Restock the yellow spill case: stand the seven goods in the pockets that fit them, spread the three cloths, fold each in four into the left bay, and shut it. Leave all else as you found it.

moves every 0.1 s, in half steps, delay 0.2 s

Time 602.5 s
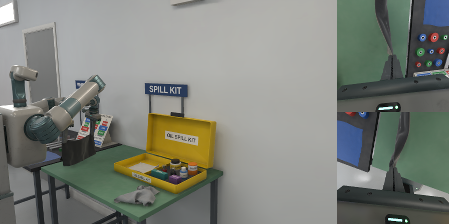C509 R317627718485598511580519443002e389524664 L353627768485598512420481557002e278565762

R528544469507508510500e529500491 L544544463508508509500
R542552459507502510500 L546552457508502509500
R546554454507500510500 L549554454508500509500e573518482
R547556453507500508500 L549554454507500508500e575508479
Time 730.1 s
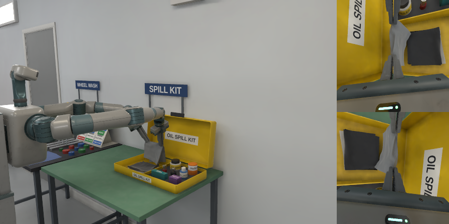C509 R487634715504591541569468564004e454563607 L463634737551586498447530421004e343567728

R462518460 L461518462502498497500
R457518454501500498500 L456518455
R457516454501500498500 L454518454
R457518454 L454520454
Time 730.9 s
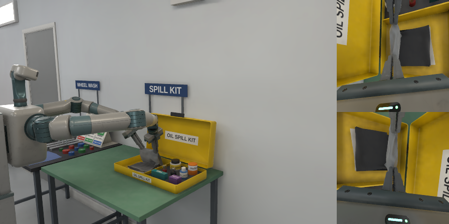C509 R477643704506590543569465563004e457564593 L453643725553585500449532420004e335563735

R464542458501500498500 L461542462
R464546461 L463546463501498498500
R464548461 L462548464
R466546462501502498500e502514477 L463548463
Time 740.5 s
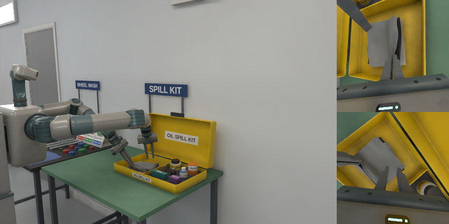C509 R469652705509596526600491498028e455565605 L436665707554584502450534421004e332567738

R491508553494542508500
R482512554495542506503
R477518555496542505500
R473520557495540504500
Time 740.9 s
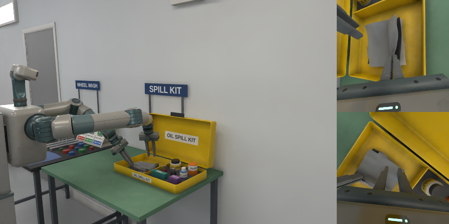C509 R470652714508598520596498473031e451566618 L436665707554584502450534421004e332567738

R473522557495540504500
R471520556495540504500
R475518551496536502500
R478514543496532502503
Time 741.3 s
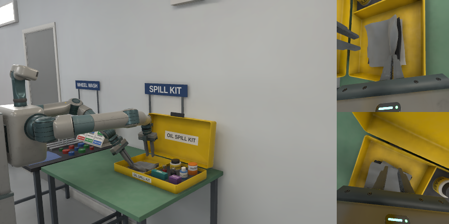C509 R466655723509598515587500452034e444569631 L436665707554584502450534421004e332566738

R482512531499524502500
R487506521499516502500
R493502510500508500500
hold
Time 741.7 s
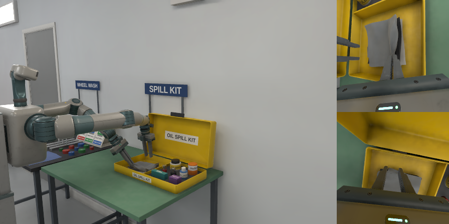C509 R463659731509599511577500436037e437573642 L436665707554584502450534421004e332566738

hold
hold
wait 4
R499496492500498500500
R502494487501494498500
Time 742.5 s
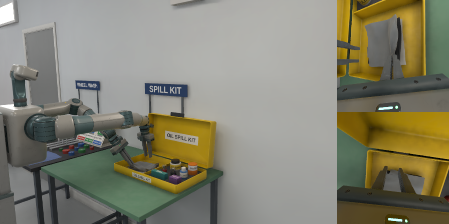C509 R462659732509599510574500433037e435574644 L436665707554584502450534421004e332566738

R508490476502486497500 L498496499
R510486466502478497500
R516480455505468496500 L500494500
R520478443505462496500 L500492500
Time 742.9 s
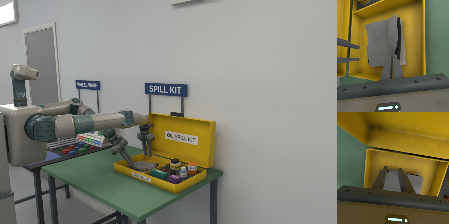C509 R463659731510599511576500435037e437573642 L436665707554584502450534420004e332566738

R526476435505456496500 L500490500
R525474432505454494500 L498490499
R521474431505452494500e542482416 L497490500
R516478435506452492500e538486418 L499492502
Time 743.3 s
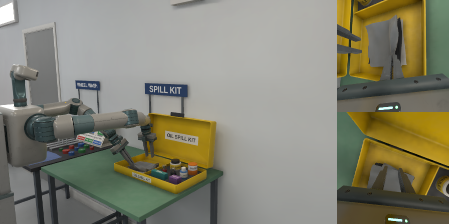C509 R466656723510598516588499452037e445570630 L436664707554584502450534420004e332566738

R508484439506454492500e531486424 L499490502
R499488444506456489500e527492430 L499490502
R488492452506456489500 L499490502
R480496456505456486500 L499490502
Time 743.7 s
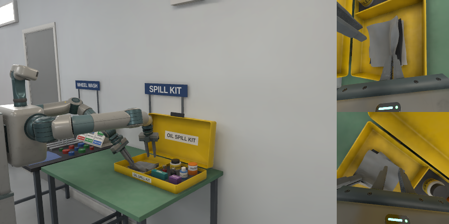C509 R470653712509597521597496477037e452566615 L437663707554584502450534421004e332565738

R476498458505458486500 L499490502
R476500458506458485500 L499490502
R476500458505458486500 L499490502
R476500458507456488500 L500490503
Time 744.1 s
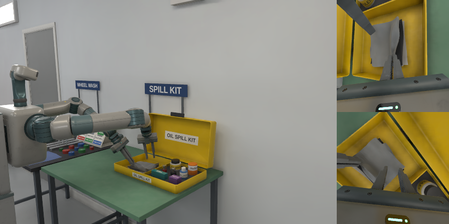C509 R468652704510596527599489502037e455565603 L437662707554584502450534420004e332564738

R475498459507456488500 L500488503
R475500459508456486500 L499488504
R474500458506458485500 L498488503
R474500458506458485500 L498490503
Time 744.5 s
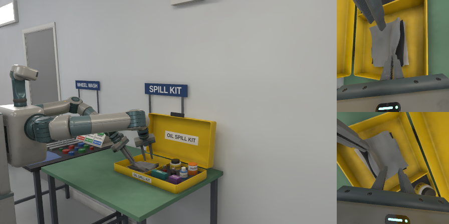C509 R465652697511594533595480525037e457565593 L438661708554584502450534421004e332564738

R474500458505458486500 L499490502
R474498461505458486500e503498452 L499490502
R477500463504464488500 L499492502
R481498471506468489500 L499492502
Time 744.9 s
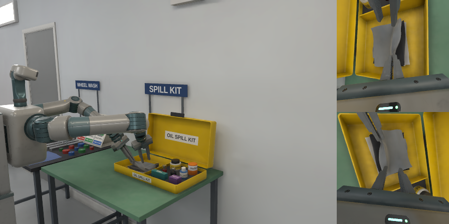C509 R461653691510591539584471546037e459566583 L438659708554584502450534420004e332563738

R484500478503478492500
R489498484502484497500
R492498491501492498500
hold
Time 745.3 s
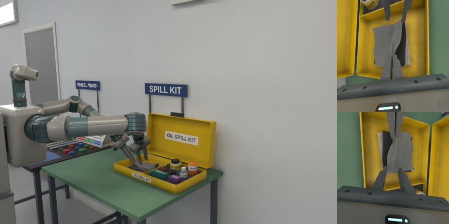C509 R458653685508590543572464560037e459566575 L438658709554584502450534421004e332562738

hold
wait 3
R497498500 L494498501
hold
hold
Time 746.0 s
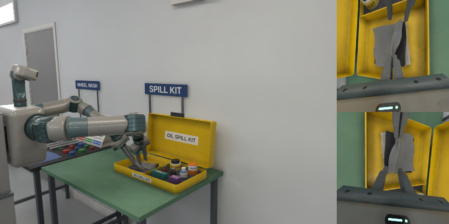C509 R457653684507589544569464562037e459566574 L438658709554584502450534421004e332562738

R497498500 L494498501
hold
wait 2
R497504500
R498512503
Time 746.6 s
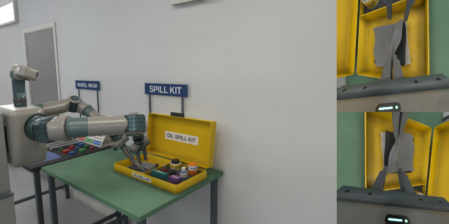C509 R457653685507589544569464562037e459566574 L438658709554584502450534421004e331562738

R498526506
R498538509
R499548512
R499548512
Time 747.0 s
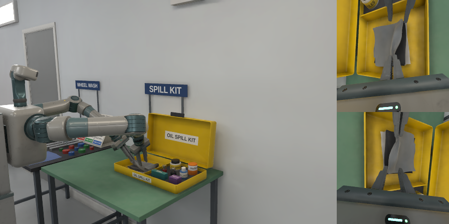C509 R457656685507589544569464562037e459567575 L438658709554584502450534421004e331562738

R498540509
R498528506
R498516503
hold
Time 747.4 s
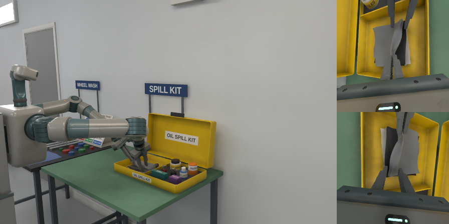C509 R458663687507589544569464562037e459571578 L438658709554584502450534420004e331562738

hold
hold
R497498500500500500493
hold
hold
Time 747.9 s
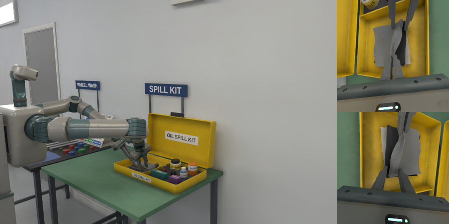C509 R458665687507589544569464562037e459573579 L438658709554584502450534421004e331562738

hold
R497496500498500499490
hold
hold
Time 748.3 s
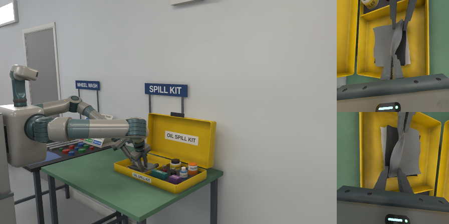C509 R458665688507589544569464562030e459573579 L438658709554584502450534421004e331562738

hold
R497498500500500500490
R497498500501500498490
R499498502501500498495
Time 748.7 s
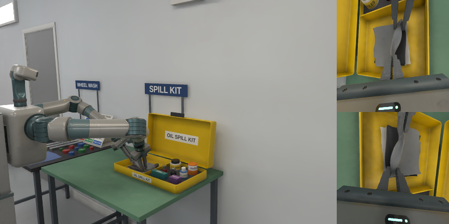C509 R458665688507590544569464562020e459572579 L438658709554584502450534421004e331562738

R497498500500500500495
hold
R498498499
hold
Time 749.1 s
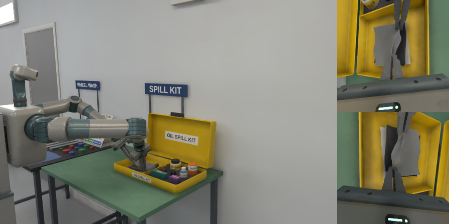C509 R458665688508590544569464562004e459573579 L438658709554584502450534421004e331562738

hold
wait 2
R499490502 L499492502e502494497
R502480507 L501488506e502494497
R509462514500498500500 L504476511498500499500e502488497
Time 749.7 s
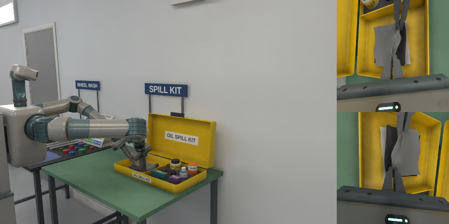C509 R458665688507590544569464562004e459573579 L438658709554584502450534421004e331562738

R516446519499498502500 L508468516497500500500
R519430524498498503500e498466523 L509458522496502502500
R521420525495500504500e497462528 L511450523
R519414524495498504500e496458529 L511440523495504504500
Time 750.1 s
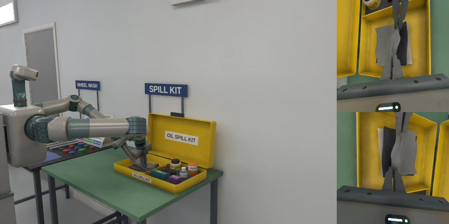C509 R460661689507590544569464563004e459570580 L439655711554584501450533420004e331560738

R516408522494498505500 L510428520494504505500
R513402517494498505500 L510414517492504507500
R511396513492498507500 L506402512492504507500
R504398505491498506500 L501400506492504507500
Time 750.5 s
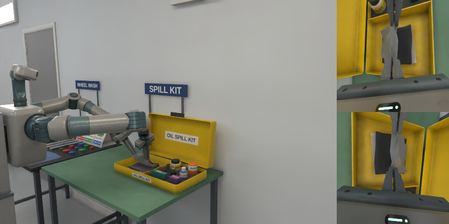C509 R464648694504591541569468565004e458563583 L441647714552585498447530420004e330556738

R496402499490496507500 L494404498492506507500e495470496
R479412485490496507500 L479414485492506507500
R461424469490496507500 L463424470491506508500
R441436449491496508500e496464475 L441438449491506508500
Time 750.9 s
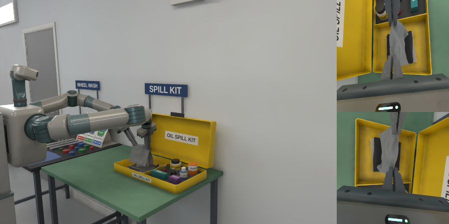C509 R465631695500593537570474567004e457557586 L442631716548587493444524421004e328551739

R424448434490496510500 L424446434491506508500
R416454426490496510500 L414456424491506508500e459460515
R414462422488496509500 L411462422490506507500e462460512
R416474426488496509500 L416474426488506509500
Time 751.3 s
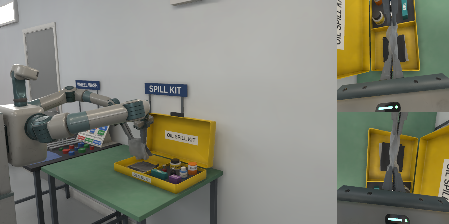C509 R457620689495595532569480570004e457550582 L435620709544589487441518422004e324544740

R422488427488496509500 L421488429491506508500
R430506433491498508500 L431508435491504508500
R438524439492498507500 L438524439492504507500
R446536445492498507500e502512474 L446536445492504507500
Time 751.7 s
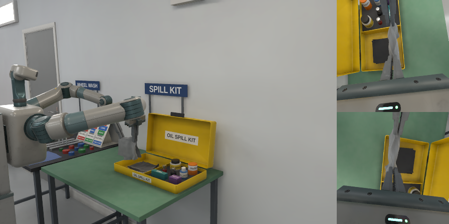C509 R444616676490596527568487572004e456548574 L421615697540590481438512423004e317537742

R454542451494498505500 L454540451
R463536463495498504500 L463536463496502505500e504510501
R473526473 L473526473498502503500e506508499
R485514484 L483514485e506508499
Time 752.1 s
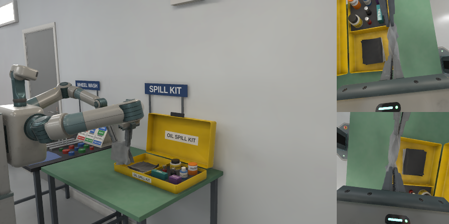C509 R435620667486596523568493573004e456549568 L412620688536590477436507424004e315538743

R490506493499500502500 L490506493e502506501
hold
R496498499
hold
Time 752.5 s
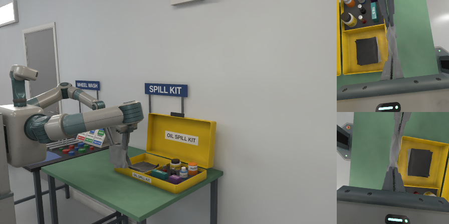C509 R432624664485596522568494573004e456551566 L409624684535591476435505424004e316538743

hold
hold
hold
hold
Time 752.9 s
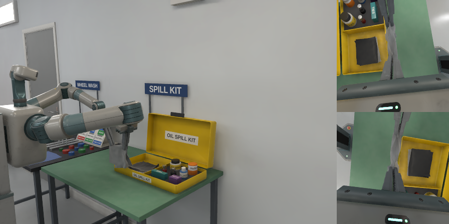C509 R432624664484596521568495573004e456551566 L409624684535591476435505424004e316538743

hold
L496498499
hold
hold
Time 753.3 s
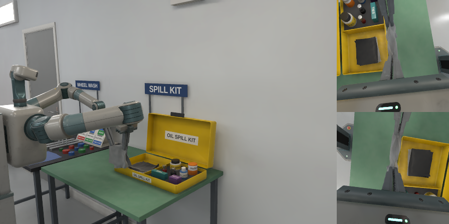C509 R432624664484596521568495573004e456551566 L409624684535591476435505424004e316538743

hold
hold
hold
R497506498 L496506499
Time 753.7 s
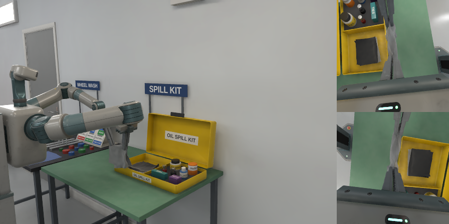C509 R432624664484596521568495573004e456551566 L409624684535591476435505424004e316538743

R495516496 L494516498
R494534495499500502500 L492534494499502502500
R489548492 L490548490
R483558483496498502500 L483558483496502502500e514536505
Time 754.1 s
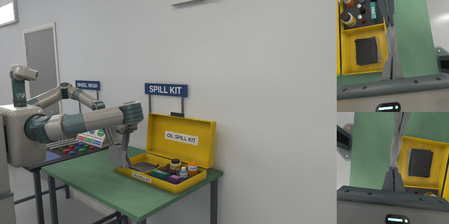C509 R432625664484596521568495573004e456552566 L409625684535591476435505424004e316539743

R475558474495498504500 L473560475495502504500e512534504
R466554462494498505500 L463556463494504505500e509530504
R457548454492498507500 L456548455492504507500
R454546451492496507500 L454546451492504507500
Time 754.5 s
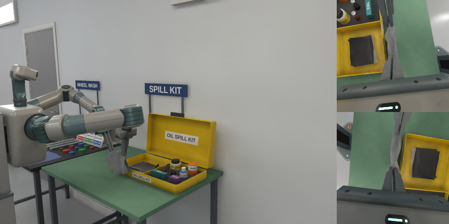C509 R430634661483597520567497574004e457555566 L407634682533591474434503425004e318544744

R454548451492496507500e502520491 L454548451492504507500
R457550454492498507490e502518491 L456552455494504505500
R459554455492498507500 L458554456494504505500
R460556456492498507500 L459556458494504505500
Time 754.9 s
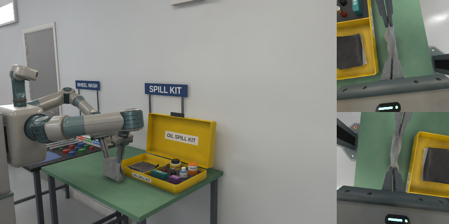C509 R423642654479597516566502575004e457559563 L400642674530591470433497426004e319548744

R459556458494498505500 L459556458494504505500
R461556459494498505500 L459558458494504505500e519542494
R461554459494498505500 L461556459495504506500
R464554458494498505500 L462554460496504505500
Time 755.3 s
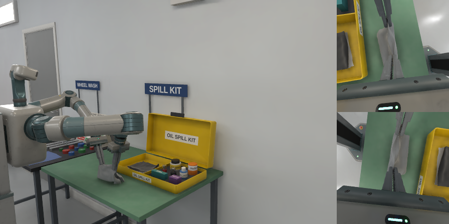C509 R417652647475596512565508575004e458563561 L394651667526590466431493428004e321554744

R462550460494498505500 L462550460495504504500
R466546462495498504500 L463546463495504504500
R466540465495498504500e500518503 L466542465495502504500
R468536466495498504500 L467538468496502505500
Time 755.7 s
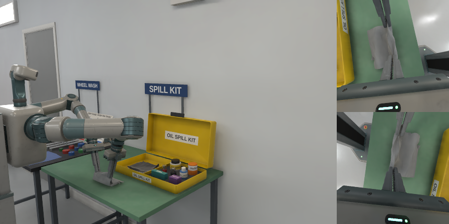C509 R411661640472596508564512576004e458568560 L388661661523590463430489430004e324560743

R469532467 L469534467498502503500
R474528471496498502500 L473528473
R480520480 L478520479499502502500
R487510488 L487512488
